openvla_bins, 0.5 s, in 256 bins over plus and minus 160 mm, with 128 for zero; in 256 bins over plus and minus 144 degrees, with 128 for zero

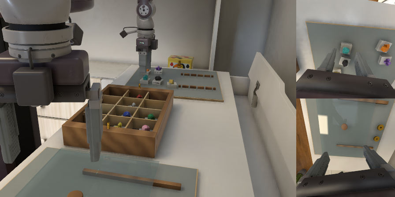R -120 64 347, -2 93 37, 100 0 6, 94. L -12 -124 1099, -2 93 36, 27 -34 90, 52. Base. Camera 361, 2 -93 -37

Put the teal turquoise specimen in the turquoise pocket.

128 128 128 128 128 128 255 128 140 133 128 128 128 140 128 128 128
